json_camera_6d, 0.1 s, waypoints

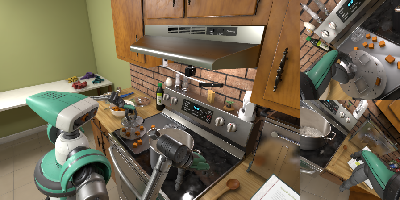R 139 269 597, 3 91 42, 82 -26 51, 96, tips 15 -12 123, 21 106 124, 4 106 125, -13 107 122, -28 104 102. L -136 138 1262, 4 90 43, -88 24 -41, 23, tips 14 -29 124, 23 -68 125, 6 -66 125, -10 -42 56, -22 -42 51. Base. Camera 784, -3 -91 -42
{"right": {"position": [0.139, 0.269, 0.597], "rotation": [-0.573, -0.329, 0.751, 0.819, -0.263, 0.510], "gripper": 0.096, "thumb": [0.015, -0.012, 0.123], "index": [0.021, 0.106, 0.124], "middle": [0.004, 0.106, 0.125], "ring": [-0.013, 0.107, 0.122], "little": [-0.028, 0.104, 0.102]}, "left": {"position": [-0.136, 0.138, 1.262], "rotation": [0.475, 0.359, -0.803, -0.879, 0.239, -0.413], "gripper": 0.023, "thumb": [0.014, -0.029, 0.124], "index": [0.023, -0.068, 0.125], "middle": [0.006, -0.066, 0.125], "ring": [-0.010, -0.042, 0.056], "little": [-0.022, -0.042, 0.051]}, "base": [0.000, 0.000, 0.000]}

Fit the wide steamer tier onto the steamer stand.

{"right": {"position": [0.139, 0.269, 0.597], "rotation": [-0.573, -0.329, 0.751, 0.819, -0.263, 0.510], "gripper": 0.096, "thumb": [0.015, -0.012, 0.123], "index": [0.021, 0.106, 0.124], "middle": [0.004, 0.106, 0.125], "ring": [-0.013, 0.107, 0.122], "little": [-0.028, 0.104, 0.102]}, "left": {"position": [-0.136, 0.154, 1.270], "rotation": [0.475, 0.359, -0.803, -0.879, 0.240, -0.413], "gripper": 0.010, "thumb": [0.019, -0.062, 0.110], "index": [0.021, -0.048, 0.118], "middle": [0.006, -0.050, 0.118], "ring": [-0.011, -0.042, 0.057], "little": [-0.021, -0.041, 0.052]}, "base": [0.000, -0.001, 0.000]}
